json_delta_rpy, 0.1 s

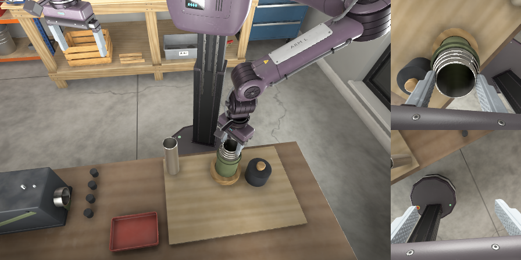R 407 -293 497, 0 0 -100, 0 -100 0, 110. L 427 166 208, 0 0 -100, -57 -82 0, 57. Base. Camera 901 136 860, -61 -13 -78, -22 97 2

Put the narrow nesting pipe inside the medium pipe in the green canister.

{"left": {"position": {"x": -0.3, "y": -0.1, "z": -0.6}, "grip": 0.43}}
